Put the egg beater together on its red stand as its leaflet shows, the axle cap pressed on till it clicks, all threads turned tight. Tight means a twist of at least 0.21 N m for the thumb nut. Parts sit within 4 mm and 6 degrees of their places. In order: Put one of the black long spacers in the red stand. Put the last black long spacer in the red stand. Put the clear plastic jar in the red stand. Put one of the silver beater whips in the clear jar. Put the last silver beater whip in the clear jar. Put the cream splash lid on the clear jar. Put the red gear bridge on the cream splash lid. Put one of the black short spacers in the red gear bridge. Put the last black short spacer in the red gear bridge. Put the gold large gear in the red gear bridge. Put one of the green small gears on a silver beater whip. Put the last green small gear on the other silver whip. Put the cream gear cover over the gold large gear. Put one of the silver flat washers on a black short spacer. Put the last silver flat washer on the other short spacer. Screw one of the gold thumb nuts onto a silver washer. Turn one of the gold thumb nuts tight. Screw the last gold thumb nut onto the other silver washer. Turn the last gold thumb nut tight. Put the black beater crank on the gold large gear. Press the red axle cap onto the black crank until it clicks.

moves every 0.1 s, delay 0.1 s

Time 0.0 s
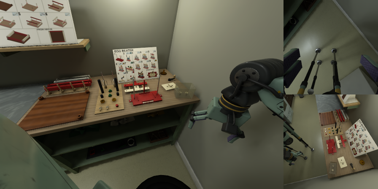C539 R567587297500600500586500448120e586543210 E530539

hold
R499501502504502503500
R497503506510504507500
R495504508513506511500
R495503508514507512500
R495501509514507512500
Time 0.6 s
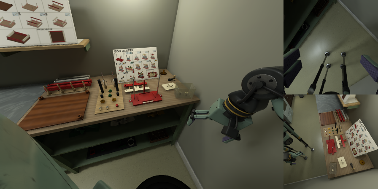C539 R565588299489598515581517444120e587550206 E530539

R495499510514507512500e499528481
R495497510514507511500
R495496510514506511500
R495494511514506512500
R495493512514506513500
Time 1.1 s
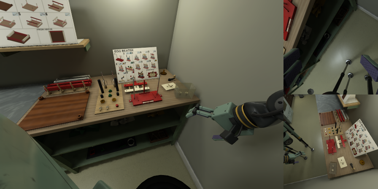C539 R563586305473587542567548443120e586566196 E530539

R495491512514505512500
R495490513514505512500
R495488513515505513500e495530492
R495486514515505513500e496530496
R494484515515504513500e497530499
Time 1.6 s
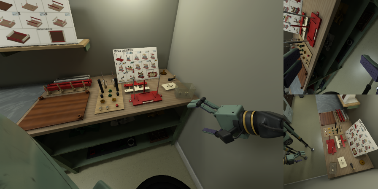C539 R560581312460564566547576454120e585582192 E530539

R494483515514503512500e498528502
R495482514514503512500
R494480515515503513500
R494479515515502513500
R494478515515501513500
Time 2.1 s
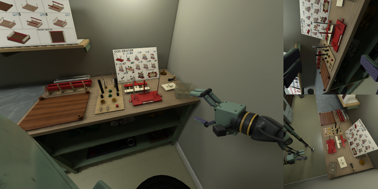C539 R557571320453534582525594475120e584598194 E530539

R494477515515501513500
R493477515515501513500
R493476515515501513500
R493475514515501513500e500523518
R494475514515500514500e500522519
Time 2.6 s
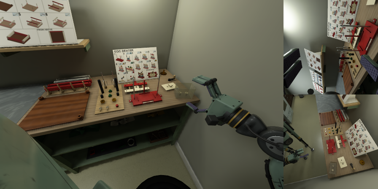C539 R554559328451500587502600502120e584613202 E530539

R494476513514500514500e499523522
R494477513514500514500e498523524
R494478512514500514500
R494478512514500515500
R494480512513500515500
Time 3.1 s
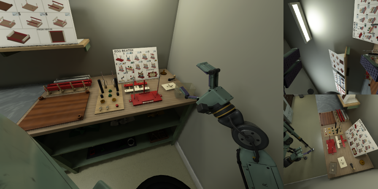C539 R551546335455465582477593527120e584624214 E530539

R493481511513500515500
R493482510513501515500
R493483509512501515500
R492484508512500516500
R491485507512500516500
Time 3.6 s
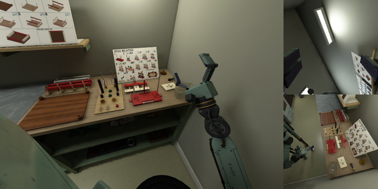C539 R547535341469436571453575547120e583632229 E530539

R491487505512501515500
R490487502512501515500
R489488499512500516500e475525543
R489488496513500516500e469527544
R490489493513500515500e469523541
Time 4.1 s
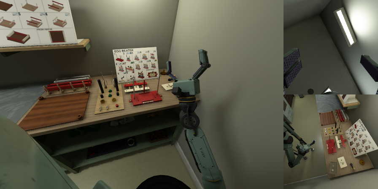C539 R542528342491416554436546561120e576642248 E530539

R491489490513500515500e470518537
R492490487513499515500e472513534
R492492485512499515500
R494493483512499515500
R495494481513499515500
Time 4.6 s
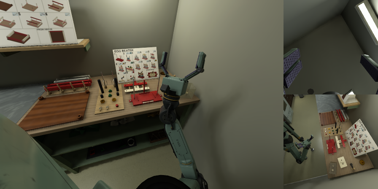C539 R537523336515407533427512567120e562650267 E530539

R497496480513498515500
R499498480513498515500
R500500480512498515500
R500501485509499511500
R499500493505499506500
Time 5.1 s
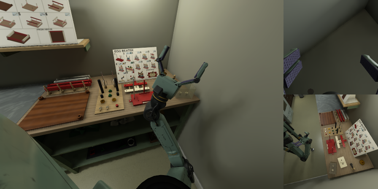C539 R536522325540409513426477563120e553651280 E530539

hold
R500500500
hold
R501501495503500503500
R501503487507499510500
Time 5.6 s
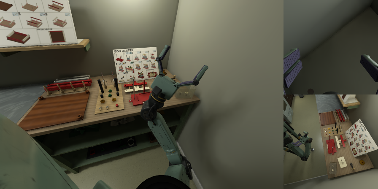C539 R536522324543410510427472562120e551650283 E530539

R502506481510498514500
R503508480511497515500e487493520
R504510481512497516500e487491522
R503511482511498516500e485491522
R503513483511498517500
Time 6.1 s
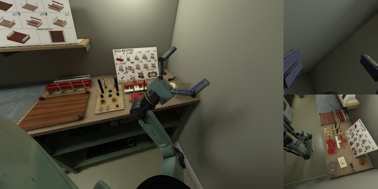C539 R538526314565424497435443551120e545648292 E530539

R504515484511498517500
R503517485511498517500
R502518486510498516500
R502520487510498517500
R501520488510498517500
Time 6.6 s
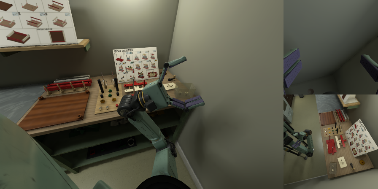C539 R539535306585448487455418535120e536643302 E530539

R500520489509498517500
R499522490509498518500e474492514
R498522491510498518500e465498511
R497523493510499517500e458499507
R495523494509499517500e458499505
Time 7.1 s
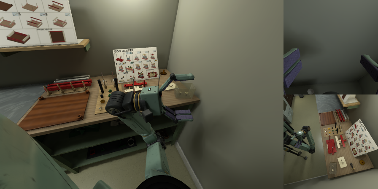C539 R539547300597480484483403517120e522640310 E530539

R494523494508499518500e458496504
R492523495508499518500e459494503
R491522496508500518500e459493502
R490521497508500518500e459490501
R489520498508500518500e459489500
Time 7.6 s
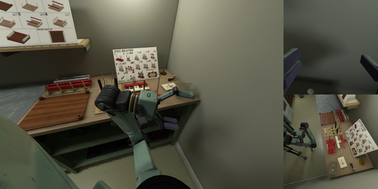C539 R535559298598514485515401501120e500638311 E530539

R487519499507500518500e459487499
R486518500507501518500e462485499
R486516500507502518500e459482496
R487514501506502518500e452480490
R486512503506502518500e448475486
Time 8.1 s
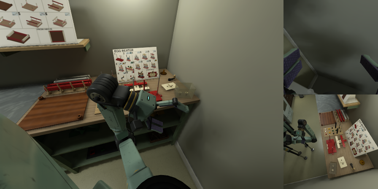C539 R528568297587548488546412487120e478630311 E530539

R486509504506502518500e449470485
R487507505506503518500e453464485
R489504506506504518500e458460486
R491502508505504518500e463454488
R494499510505504518500e469451491
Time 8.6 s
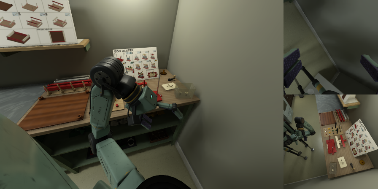C539 R521573300565575490572435475120e452614303 E530539

R498496512505505518500e477447495
R501494513506506518500e484443497
R506492514506506517500e493442501
R511490516506506517500e502440505
R516488518507506517500e509436506
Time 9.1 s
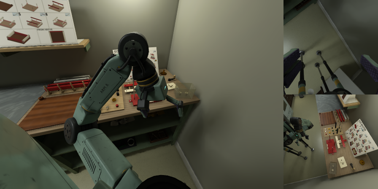C539 R522570307536593493585464461120e442585301 E530539

R520488519507506516500e515433503
R524486519508506516500e519430499
R527486518509506516500e525430496
R521489514508504511500e522449495
R510494506e510477496
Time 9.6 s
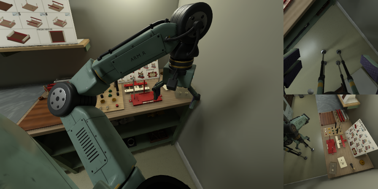C539 R534563317505600504586498449120e451548302 E530539

R502499501
R500500500501500499500
hold
B502498503
B507494510
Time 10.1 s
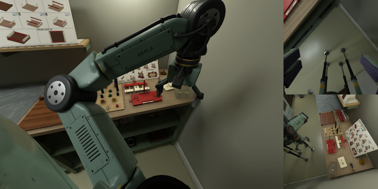C539 R535562318504600506586500448120e453542301 E530539

B513489520
B520483530
B527478539
B533474547
B539470555
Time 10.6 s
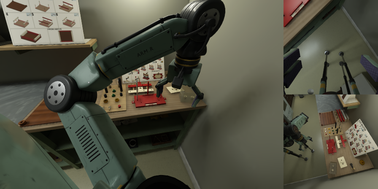C539 R535562318504600506586500448120e453542301 E530539

B543466561
B546464566
B548463570
B551462573
B551461573
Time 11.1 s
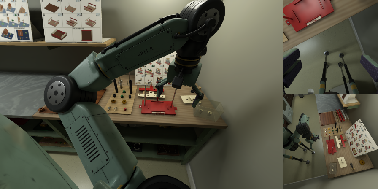C539 R535562318504600506586500448120e453542301 E530539

B551461572
B548463569
B547464568
B543467562
B539469556
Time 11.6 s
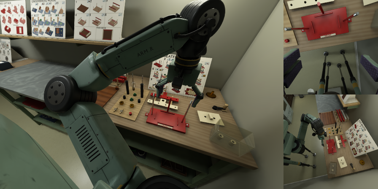C539 R535562318504600506586500448120e453542301 E530539

B533474548
B528478541
B521483531
B515487522
B508492513
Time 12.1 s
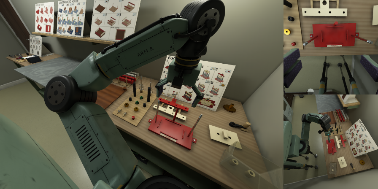C539 R535562318504600506586500448120e453542301 E530539

hold
hold
hold
hold
hold
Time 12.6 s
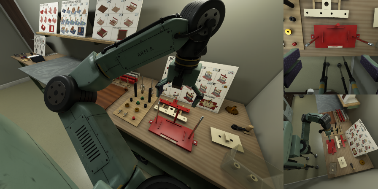C539 R535562318504600506586500448120e453542301 E530539

E493502
E470509
E438518
E410527
E400530
E411527
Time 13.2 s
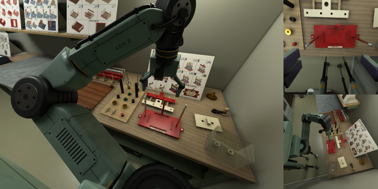C543 R516561323502600507594500467120e439541291 E518543

E440518
hold
hold
hold
hold
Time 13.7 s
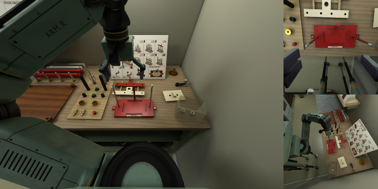C548 R485559324500600507600500499120e422539269 E500548

hold
hold
R490500509501500500460e499500496
R479501519503500500460e499496488
R468505527504500500460e496502488
R461510533506500500460e492514494
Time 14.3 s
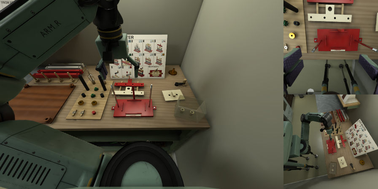C548 R479559330500600510600500499112e422538267 E500548

R459514537507500500460e491520499
R460515537507499500460e493517499
R460514537508499501460e496506493
R460514537508500501465e497504494
R459515537508500501500e496511500
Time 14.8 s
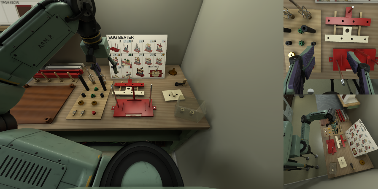C548 R457567349500598521600500499067e418545265 E500548

R460517536507499500500e495517505
R466518530506499500500e495518504
R474518521505500501500e496515502
R485512512
hold
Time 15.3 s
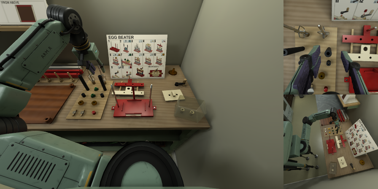C548 R440576365500595530600500500046e416552266 E500548

hold
hold
R499513499
R498526499
R499531500
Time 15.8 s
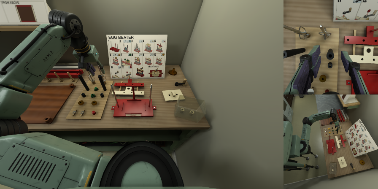C548 R439580365500595531600500500046e416554266 E500548

R500528500e496513495
R501524499e497510495
R500517500e498508497
R500509500
hold
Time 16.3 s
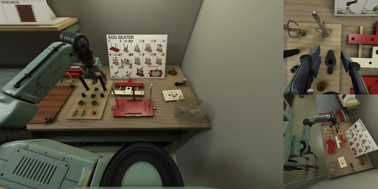C548 R439592365500595531600500500046e414561264 E500548

R500500500
R500500500500500500463
hold
hold
hold
hold
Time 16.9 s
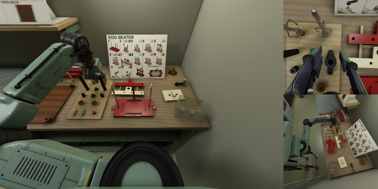C548 R439592365500595531600500500035e414562264 E500548

hold
hold
hold
hold
hold
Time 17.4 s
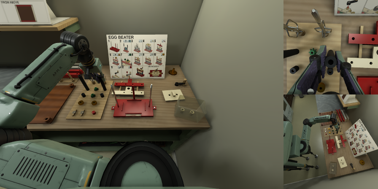C548 R439592365500595531600500500019e414562264 E500548

hold
hold
R500484500
R501469499
R506461495e505478501
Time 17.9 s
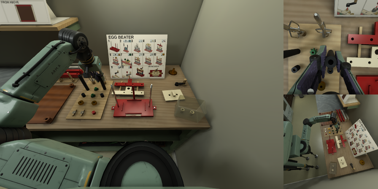C548 R439588365500595531600500500019e414561264 E500548

R511462490e505477498
R514461483e504480494
R517462478e504481491
R518462474e505479488
R519464472e505481487
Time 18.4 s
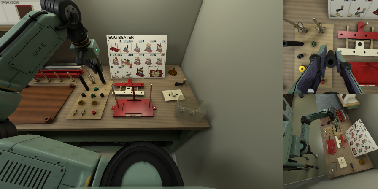C548 R446567356499595531600501500019e416550262 E500548

R520466470e505483487
R521469469e505484487
R523471468e505484486
R525473467e505486488
R527479468e503492494
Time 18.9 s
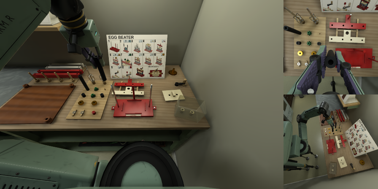C548 R458549339499595531600501500019e419540255 E500548

R526486472e500500502
R521495479
R513503487e501498494
R506504494e501497492
Re501498496
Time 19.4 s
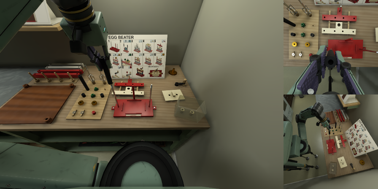C548 R468545328499595531600501500019e420538252 E500548

hold
hold
R500503500
R500506501
R500507501
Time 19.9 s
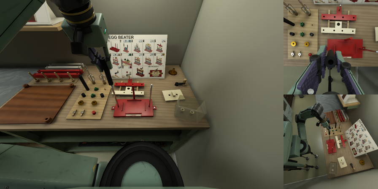C548 R468546328500595531600500500019e420537251 E500548

R500507500
hold
hold
R500500500
hold
R500503500
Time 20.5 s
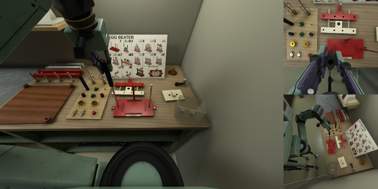C548 R468548328500595531600500500019e419539251 E500548

R500518500
R500535500
R499545500e490524491
R500549500e491524491
R500551500e491527492
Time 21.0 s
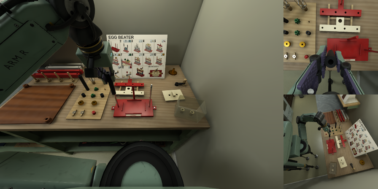C548 R468564328500595531600500500019e416546249 E500548

R500549499e492528492
R500545500e495524495
R500538500e496520495
R500527500
R500516500
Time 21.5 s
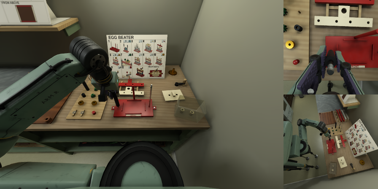C548 R468588328500595531600500500019e412560245 E500548

R500507499
hold
hold
hold
R500501500499500500519
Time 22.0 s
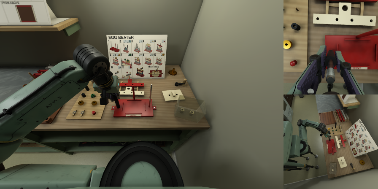C548 R468591328500595531600500500019e412562245 E500548

hold
hold
hold
hold
hold
